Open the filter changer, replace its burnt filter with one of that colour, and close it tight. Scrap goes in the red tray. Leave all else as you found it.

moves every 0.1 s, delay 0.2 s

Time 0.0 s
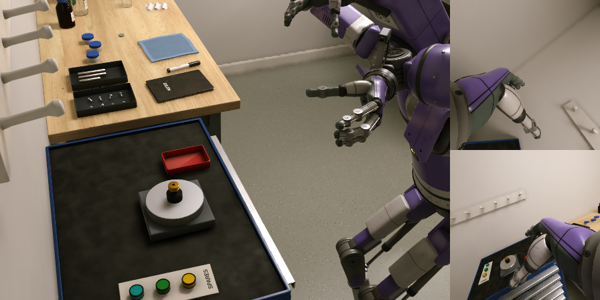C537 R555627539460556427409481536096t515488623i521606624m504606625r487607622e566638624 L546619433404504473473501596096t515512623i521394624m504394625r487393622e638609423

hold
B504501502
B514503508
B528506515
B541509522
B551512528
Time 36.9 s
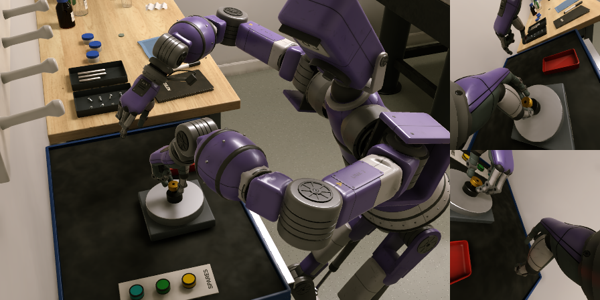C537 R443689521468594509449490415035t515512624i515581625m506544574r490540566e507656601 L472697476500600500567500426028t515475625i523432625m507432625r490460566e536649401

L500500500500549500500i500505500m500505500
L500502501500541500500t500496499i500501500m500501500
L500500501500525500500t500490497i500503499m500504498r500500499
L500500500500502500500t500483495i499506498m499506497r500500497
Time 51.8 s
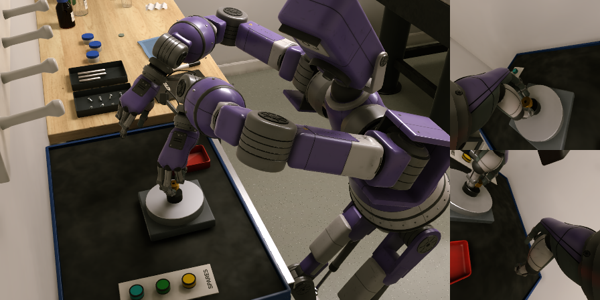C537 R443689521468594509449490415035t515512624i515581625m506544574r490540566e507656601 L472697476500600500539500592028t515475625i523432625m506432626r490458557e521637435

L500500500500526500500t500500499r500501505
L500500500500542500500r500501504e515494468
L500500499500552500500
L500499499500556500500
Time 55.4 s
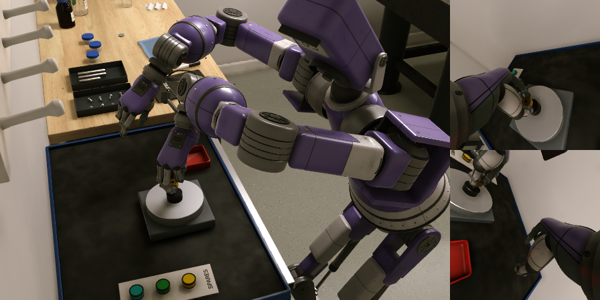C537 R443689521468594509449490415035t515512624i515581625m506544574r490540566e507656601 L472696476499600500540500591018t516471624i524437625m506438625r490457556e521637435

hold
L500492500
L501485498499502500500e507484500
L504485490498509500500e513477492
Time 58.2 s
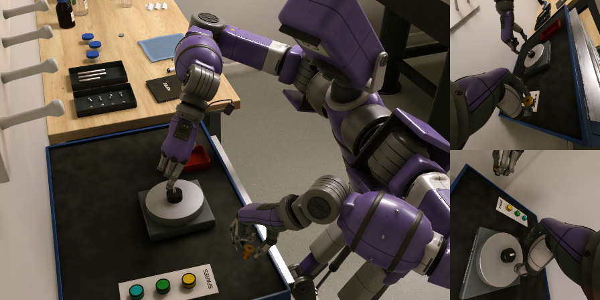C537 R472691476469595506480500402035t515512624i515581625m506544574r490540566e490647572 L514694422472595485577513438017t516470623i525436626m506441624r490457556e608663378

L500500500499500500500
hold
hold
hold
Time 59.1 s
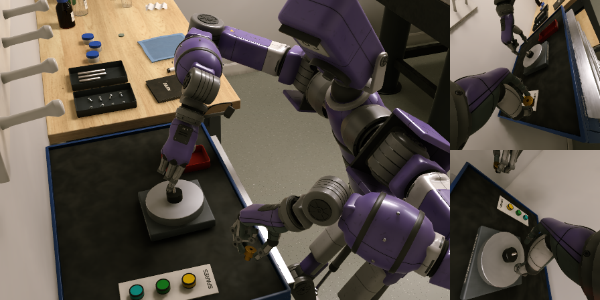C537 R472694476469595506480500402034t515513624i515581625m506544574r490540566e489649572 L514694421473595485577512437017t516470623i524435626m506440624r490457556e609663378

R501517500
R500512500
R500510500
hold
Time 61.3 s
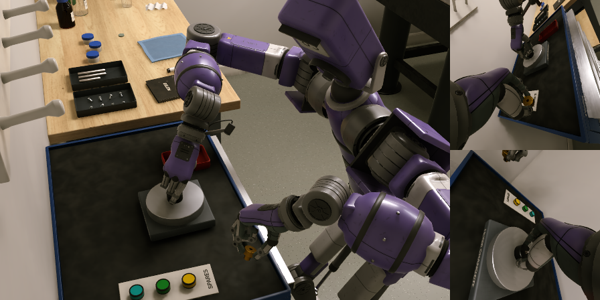C537 R473705476469595506480500402018t515524624i516570625m506544569r490541561e488655571 L514694421473595485577512437017t516470624i524435626m506440624r490457556e609663378

R500472500
R498464501m500500497
R483463505m500501498r499501499
R467470509
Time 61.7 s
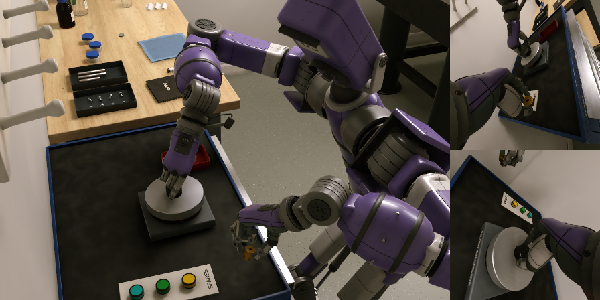C537 R473699476469595506480500402018t515524624i516570625m506544565r490541557e489651571 L514694421473595485577512437017t516470624i524435626m506440624r490457556e609664378

R454483511
R450498513e500506504 Lt501486496m500500501
R449509513e498510501
R450516512e497513498
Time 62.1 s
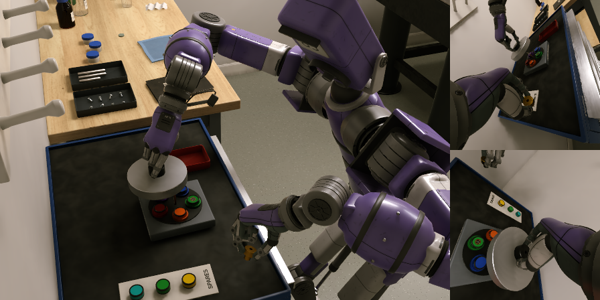C537 R460686479469595506480500402018t515524624i516570625m506545563r489542556e490648573 L514694421473595485577512437017t516470624i524435626m506440624r490457556e609663378

R451522512500500500500e495516494
R455526511e496516494 Lm500502499
R461530510
R469533508 L500500500
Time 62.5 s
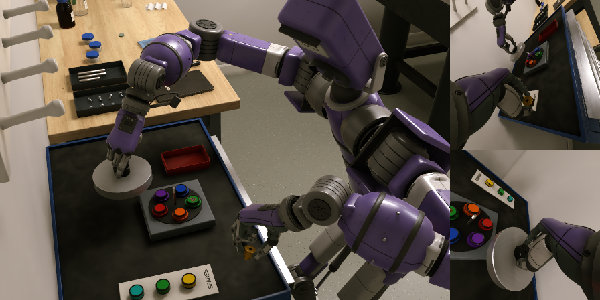C537 R439693485470595506480500402018t515524624i516570625m506545563r489542556e489653572 L514694421473595485577512437018t515470624i523435626m506439626r490457556e609663378

R482531505
R493523501t504528491r500501499
R500516500
R501511500t503522494i502479494
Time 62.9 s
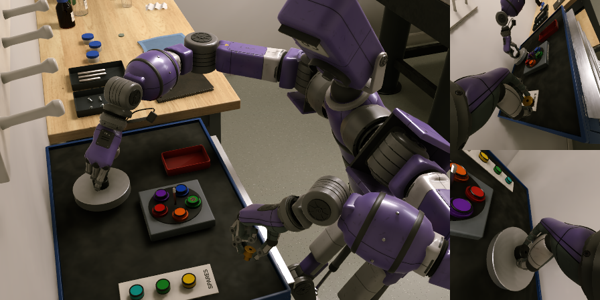C537 R426706489470595506480500402018t515524624i516570625m506545563r489542556e487661569 L514694421473595485577512437017t515470624i523435626m506440625r490457556e609663378

R501506500t500508499i500493499r500499501
R500501500500501500500t499500500i500501500r500499501
Rt499499500
R500501500500500500500t500498500i501501500
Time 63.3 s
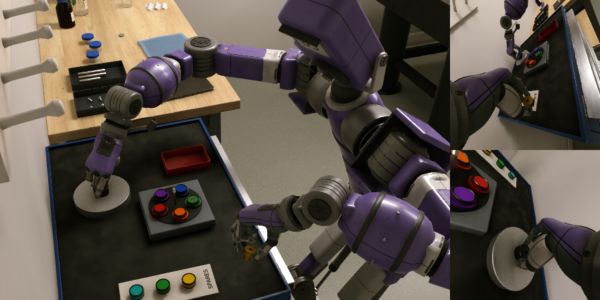C537 R425711489469595506480500402019t515523624i516570625m506545563r489543555e487663569 L514694421473595485577512437017t515470624i523435626m506440625r490457556e609663378

Rt500498500i500502500
Rt500493500i500505500m500500502r500500501
Rt500492500i499509500m500499506r500499505
Rt500494500i499507500m500498507r501498506
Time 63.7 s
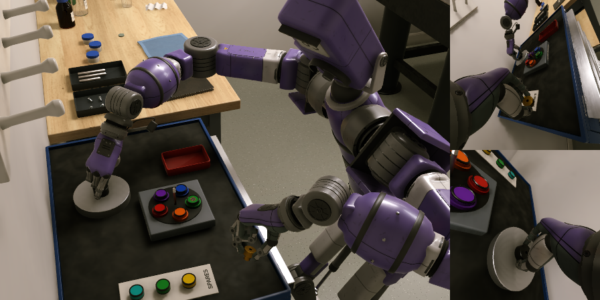C537 R425711489469595506480500402023t515521625i516573626m506545563r489542556e487663569 L514694421473595485577512437017t515470624i523435626m506440625r490457556e609663378

Ri499503500m500499507r501498507
R500498500i500499500m500500505
R500491500t501500500r500500503
R500480500i500499500m500501502r500500502e500488499
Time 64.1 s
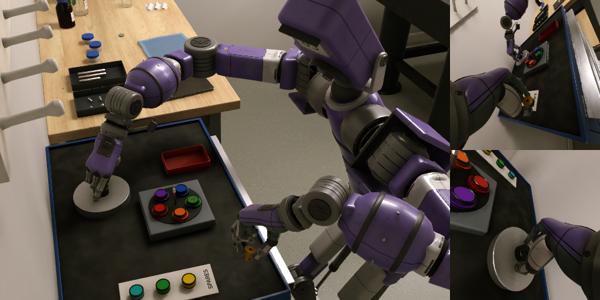C537 R425711489469595506480500402033t514514625i515581626m506543570r490540562e487663569 L514694421473595485577512437017t515470624i523435626m506440625r490457556e609663378

R501467500
R504460499500499500500t500503500i500497500m500500501
R520465496500497500500t500505500i500495500
R537475493500495500500t500505500
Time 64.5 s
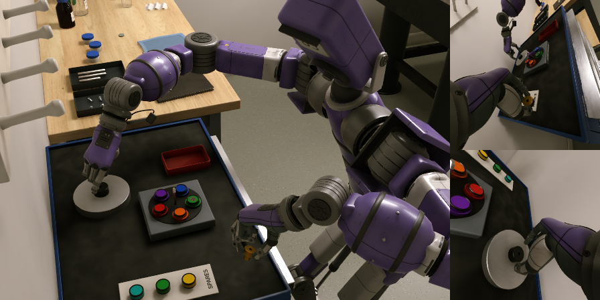C537 R426703489469595506480500402033t515514625i515579626m506544574r490540566e487659569 L514694421473595485577512437017t515470624i523435626m506440625r490457556e609663378

R547489492500495500500t500507499i500493499m500500499r500500499e507490517
R552497490499494501500t500501500i500499500m501500500r500501500e507491516
R553501490499494500500m500500501r500500501
R553501490499494500500m500500501r500500501 Lt503486496
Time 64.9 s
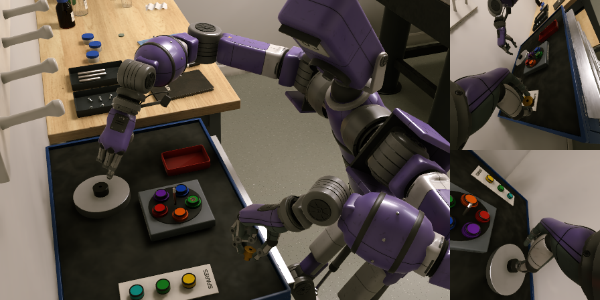C537 R442692485468595503487499401023t515520624i515573625m506543574r490540566e490653575 L514694421473595485577512437017t515470624i523435626m506440625r490457556e609663378

R553502490500494500500
R552501490500494500500
R550501490499493499500
R545501491499494499500e500495496
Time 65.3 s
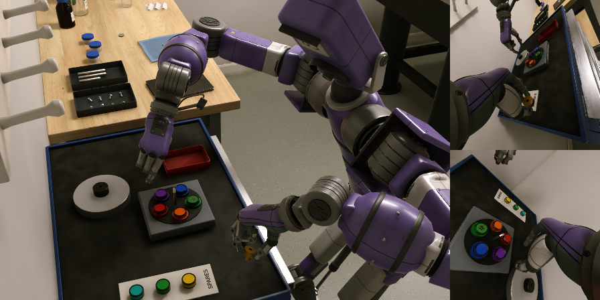C537 R461693481467594500494498400025t515519625i515574626m506543575r490540566e491652578 L514694421473595485577512437017t516470624i523435626m506440625r490457556e609663378

R534501494500496500500e500492497
R524501496500497500500e500494496
R512500498e499500497
Re500500499
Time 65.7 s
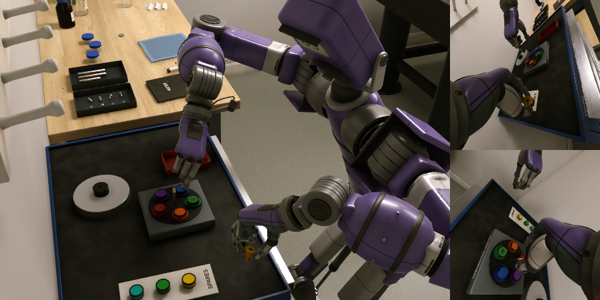C537 R480693477467594497502497400025t515519625i515574626m506543575r490540566e491650577 L514694421473595485577512437017t516470624i523435626m506440625r490457556e609663378

hold
hold
hold
hold
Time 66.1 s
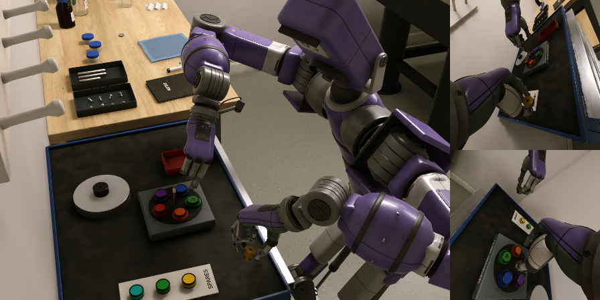C537 R484693476467594496504497400025t515519625i515574626m506543575r490540566e491650576 L514694421473595485577512437017t516470624i523435626m506440625r490457556e609664378

hold
R500508500t500501500i500499500
R500516500
R500524500
R499527499
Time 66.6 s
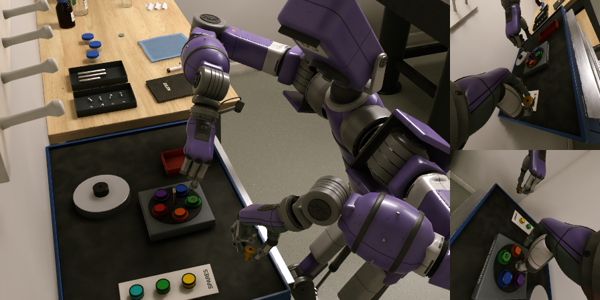C537 R483694476467594496504497400025t515519625i515574626m506543575r490540566e491650576 L514694421473595485577512437017t516470624i523435626m506440625r490457556e609664378

R499524500
R500518500t500503500i500497500
R500513500t500509500i500491500
R500510500t500503499i500497499
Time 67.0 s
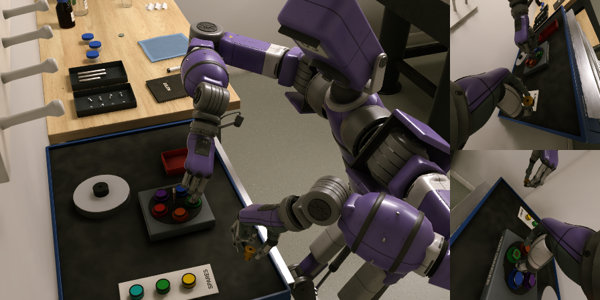C537 R483706476467594496504497400024t515520625i515574626m506543575r490540566e490657576 L514694421473595485577512437017t516470624i523435626m506440625r490457556e609664378

R500506500t501512497i501488497m500500498r500500498
Rt500503499i500496499m500500499r500500499
Rt501513497i501487497m500500498r500500498
Rt502523494i503477493m500500497r500500497
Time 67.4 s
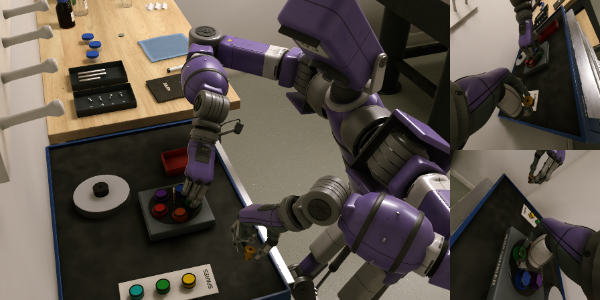C537 R483709476467594496504497400015t515526624i516567625m506543574r490540566e489659576 L514694421473595485577512437017t516470624i523435626m506440625r490457556e609664378

Rt503528491i504473490
Rm500500497r500500497
Rm500500497r500500497
Rt503527490m500500497 Lt501486496
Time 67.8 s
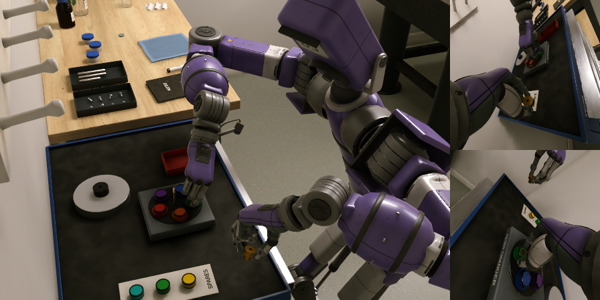C537 R483709476467594496504497400012t515527624i515565625m506543571r490540563e489659576 L514694421473595485577512437017t516470624i523435626m506440625r490457556e609664378

R500500500m500500497r500500497
R500496500
R500491500m500500497r500501497
R500485500
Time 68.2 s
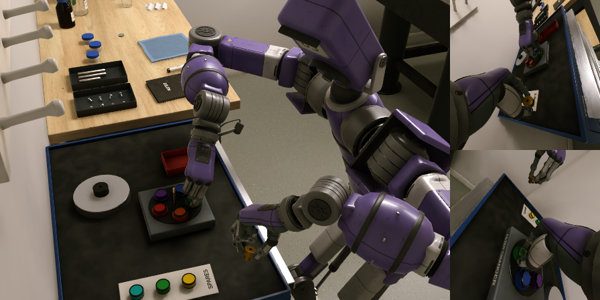C537 R483709476467594496504497400012t515528624i515566625m507544567r490540559e489658576 L514694421473595485577512437017t515470624i523435626m506440625r490457556e609664378

R500480501500501500500
R499470504500504500500t502526491i505473490m500501498r499501499e503480502
R498465509501509500500
R497473516500516500500
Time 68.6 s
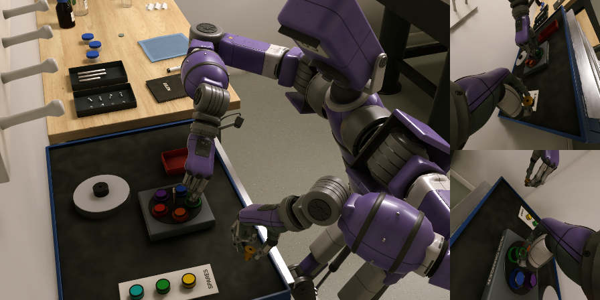C537 R483702476467594497503497400012t515528624i515566625m507544565r490541557e490654576 L514694421473595485577512437017t515470624i523435626m506440625r490457556e609663378

R496487522500521500500i501473489m500501499r500501499
R495495524500524500500
R495499524500525500500t506526491
R495500525501525500500
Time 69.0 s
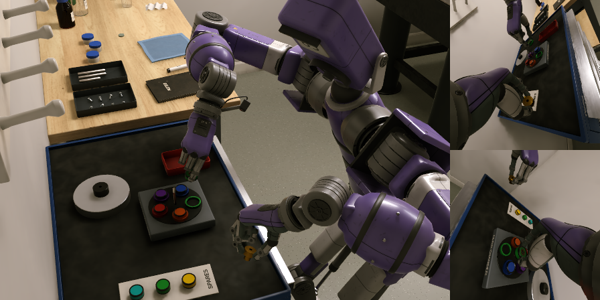C537 R482692483467594504482497402012t513528624i518566625m507545563r489542556e493649579 L514694421473595485577512437017t515470624i523435626m506440625r490457556e609663378

R495500525501524500500e504493505
R495501526500525500500e504493504
R494502526500525500500t502527490
R495503525501524500500
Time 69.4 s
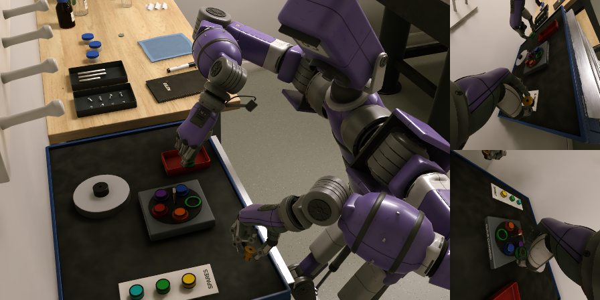C537 R480692494471594515448498414013t517527624i515565625m507545562r490543555e494647582 L514694421473595485577512437017t515470624i523435626m506440625r490457556e609663378

R494506526501525500500
R494509527501525500500
R494512529501525500500
R494514528500523500500e502504505
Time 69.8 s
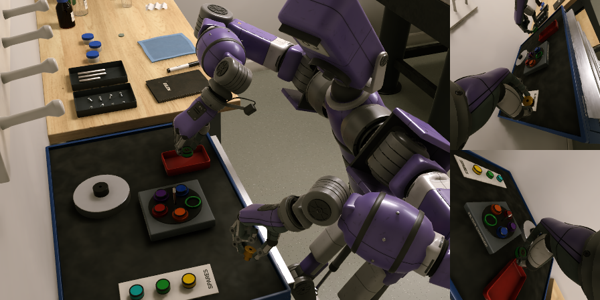C537 R478694506478594525421498439013t517527624i515565625m507545562r490543555e495647584 L514694421473595485577512437017t515470624i523435626m506440625r490457556e609663378

R494516526500520500500t501527490
R496515521501516500500
R497511514501511500500
R498507507
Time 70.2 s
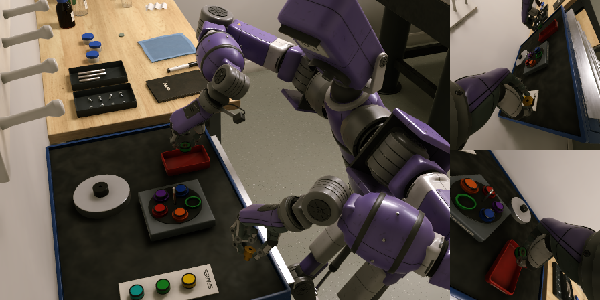C537 R476700518488595530405498470013t516527624i515565625m507545562r490543555e496649586 L514694421473595485577512437017t515470624i523435626m506440625r490457556e609663378

hold
hold
hold
R498503504
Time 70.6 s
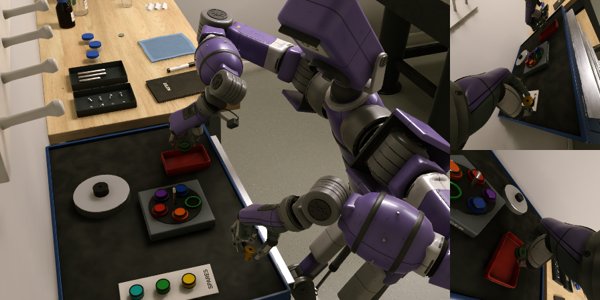C537 R476703522491594532402498479013t516527624i515565625m507545562r490543555e496651587 L514694421473595485577512437017t515470624i523435626m506440625r490457556e609663378

R497508509
R496516510
R497521507
R499522504
R500519501
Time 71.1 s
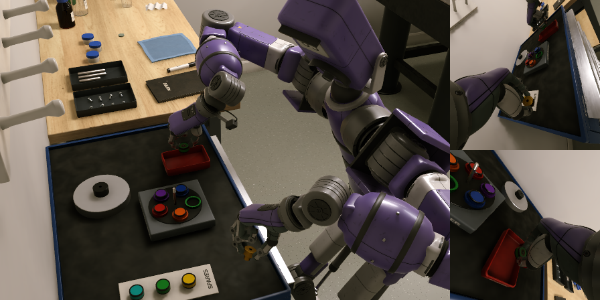C537 R474708525491594532402498479013t516527624i515565625m507545562r490543555e498655590 L514694422473595485577512437017t515470624i523435626m506440625r490457556e609663378

R500513500e499503499
R500509500t500520494i503479493
R500504500500501501500t500507498i501493498
Rt500499500i500501500
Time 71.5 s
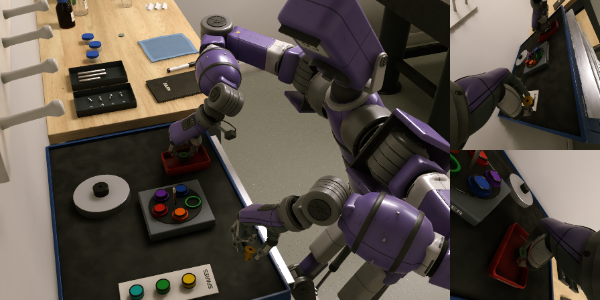C537 R474715526491594532402498479013t516527624i515566625m507545562r490543555e497657590 L514694421473595485577512437017t515470624i523435626m506440625r490457556e609663378

Rt501499500
Rt501498500i501501500
Ri500502500
Rt500494500i500506500m500499502r500499502
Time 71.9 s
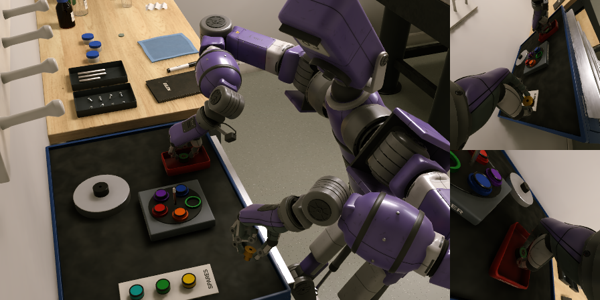C537 R474715526491594532402497480017t516525624i515568625m507545562r490543555e497657590 L514694421473595485577512437017t515470624i523435626m506440625r490457556e609663378

Rt500493500i500508500m500499505r500499505
Ri500506500m500499506r500498508
Rm500500506r501498506 Lt503487496
R500499500m500500506r500499505
R500495500t499500500m500499505r500500503
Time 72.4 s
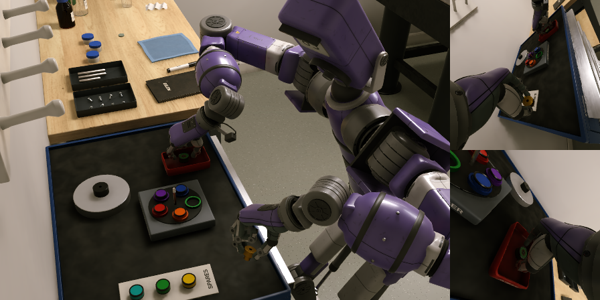C537 R474715526491594532402497480026t516519624i515575625m507544567r490541560e497657590 L514694421473595485577512437017t515470624i523435626m506440625r490457556e609663378

R500488500
R500477500m500500502
R500467499r500500501
R500457496500498500500e504479499
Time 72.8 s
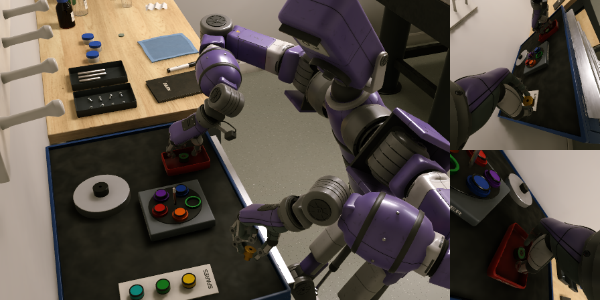C537 R474713526491594532402497480027t515518624i515576625m507543573r490540565e497656590 L514694421473595485577512437018t516470624i523435626m506440625r490457556e609663378

R500455490500496500500e502477496
R500467473500489500500e495480485
R500485457500481499500e489487475 Lt501487496
R499494447500477500500e486491469
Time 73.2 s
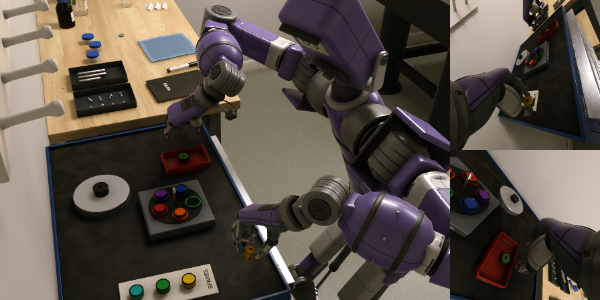C537 R474696524489594532403497477027t515518624i515576625m507544574r490540566e499648590 L514694421473595485577512437018t516470624i523435626m506440625r490457556e609663378

R499499445500476500500
R500501447500476500500
R499501448499477500500
R499500447499476500500e490502471
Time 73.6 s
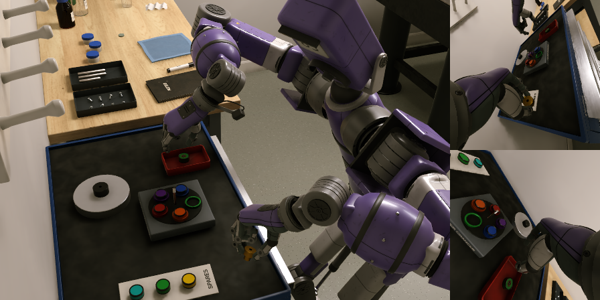C537 R473692503481594528414498448027t515518624i515576625m507544574r490540566e493644578 L514694421473595485577512437017t516470624i523435626m506440625r490457556e609663378

R499501446499476500500e492500469
R499501446499476500500
R499502447499476500500
R498501448499476500500
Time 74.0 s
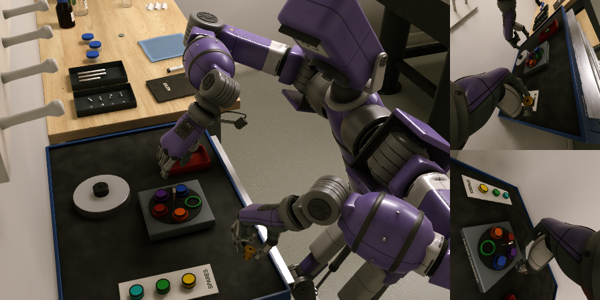C537 R472692480473594520437498422027t515518624i515576625m507544574r490540566e488644565 L514694421473595484577512437017t516470624i523435626m506440625r490457556e609663378

R498502446499476500500e496505466
R498505446499477500500
R498508447499479500500
R498512448499480500500
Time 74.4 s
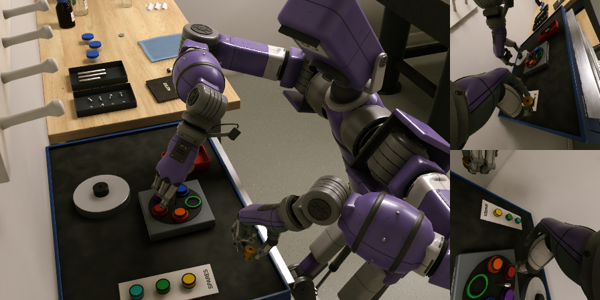C537 R471692457468594509468498405027t515518624i515576625m507544574r490540566e486647550 L514694421473595484577512437017t516470624i523435626m506440625r490457556e609663378

R498515449499481500500
R498517453499483500500
R498517457499486500500
R498513468499490501500
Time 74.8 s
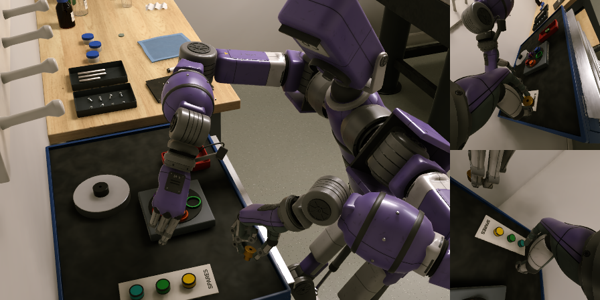C537 R470696434467595499497498400027t515518624i515576625m507544574r490540566e485652533 L514694421473595484577512437017t516470624i523435626m506440625r490457556e609663378

R499509479500493501500e506508480
R499505490500496500500e504501491
R499502497e501501496
hold
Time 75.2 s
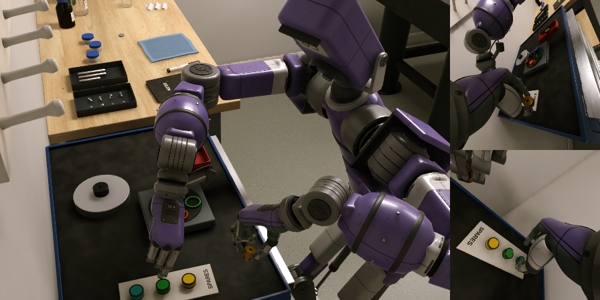C537 R469702420468594494513498401027t515518624i515576625m507544574r490540566e488658520 L514694421473595485577512437017t516470624i523435625m506440625r490457556e609663378

R500502500
hold
hold
hold
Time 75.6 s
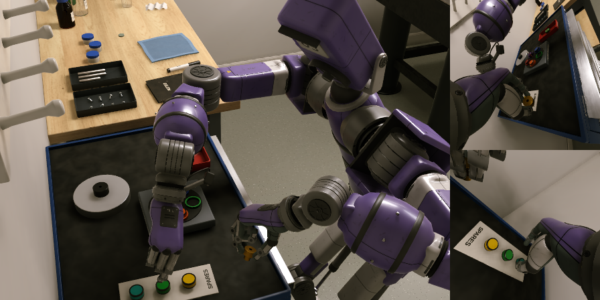C537 R469702419468595493514498401027t515518624i515576625m507544574r490540566e488659519 L514694421473595485577512437017t516470624i523435625m506440625r490457556e609663378

R500506500t500502500i500498500
R501513499t501508499i501492499m500500499r500500498
R501520498t500502500i500498500m499500500r501500500
R501523499t500499500i500501500r500500501
R500519500m500500501r500500501
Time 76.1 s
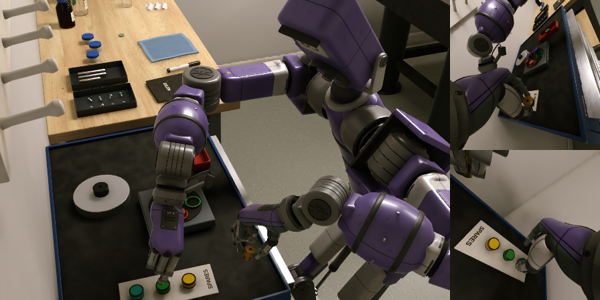C537 R469705419468594493514498401023t515520624i515573625m507544574r490540566e488660519 L514694421473595485577512437017t516470624i523435625m506440625r490457556e609663378

R500514500t500501500i500498500
R500511500t500508500i500491500
R500509500t500503500i500496500
Rt500506499i500495499m500500499r500500499
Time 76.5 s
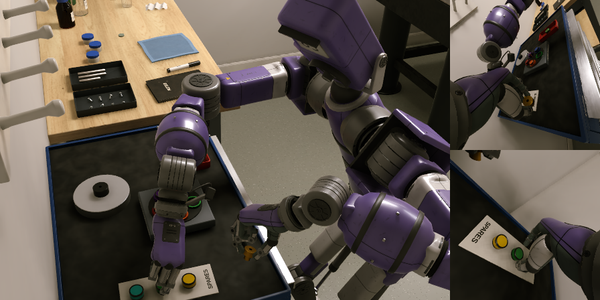C537 R470713418468595493514498401024t515520624i515573625m506544574r490540566e488665519 L514694421473595485577512437017t516470624i523435625m506440625r490457556e609663378

Rt501512497i501490497m500500497r500500497 Lt500487497i499512496
R500500500t501519495i502483495
Rm500500497r500500497
Rt501516496m500500497r500500497
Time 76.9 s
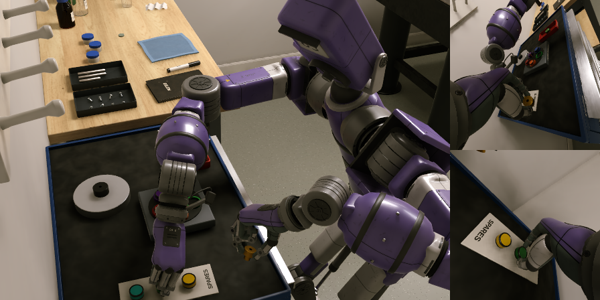C537 R470715418468595493514498401014t515526623i515567625m506544573r490541565e488666518 L514694421473595485577512437017t515470624i524436625m506440625r490457556e609663378

Rm500500497 Lt503487496
Rm500500497r500500497
Rm500500497
R500498500m500500497r500501497
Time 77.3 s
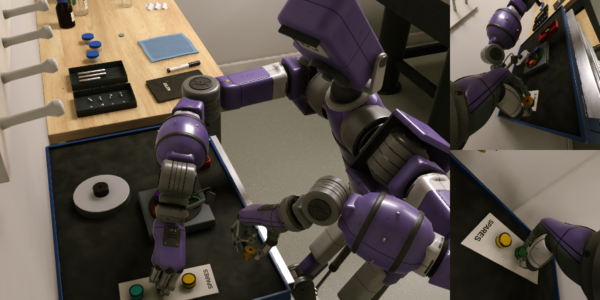C537 R470715418468594493514498401013t515527624i515567625m507544569r490541561e488666518 L514694421473595485577512437017t514470624i524436625m506440625r490457556e609663378

R500492500e500492500
R500484500t502516496m500500497r500501498
R500472500 Lt504487496
R501463501m500501498r500501498
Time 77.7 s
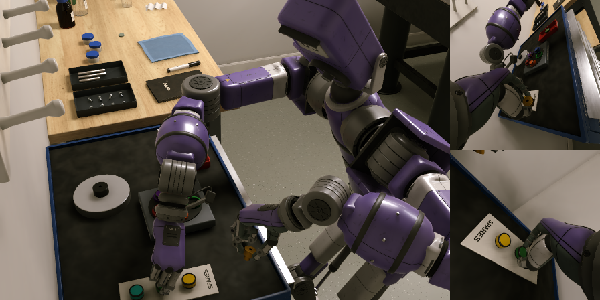C537 R470714418468595493514498401013t515527624i515567625m507544566r490541558e488665518 L514694421473595485577512437017t514470624i524436625m506440625r490457556e609663378

R502457507
R503459515500501500500e498475515
R506473530
R509490543500502500500
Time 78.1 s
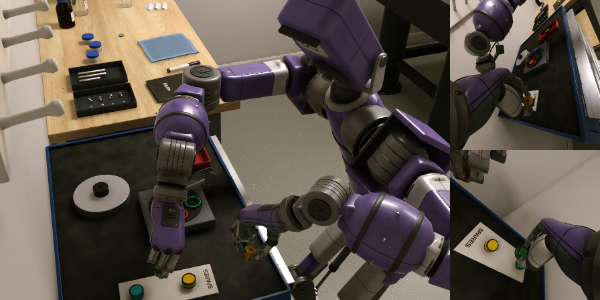C537 R470700419468594493515498401013t515528624i515567625m507545563r490542556e488658520 L514694421473595485577512437018t516470624i525436625m506440625r490457556e609663378

R510500549500503500500
R510501550500503500500
R511502550501503500500e497496549
R511502550e500497549
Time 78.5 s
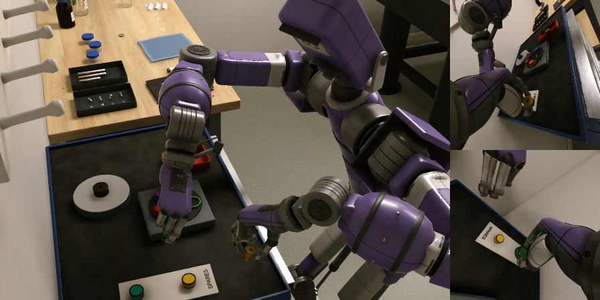C537 R474692435467594493511497401013t515528624i515567625m507545563r490543556e485652536 L514694421473595485577512437018t516470624i525436625m506440625r490457556e609663378

R511502550501502499500e503500547
R511502550500503499500e506502547
R510501545500503499500e508499544
R509503540
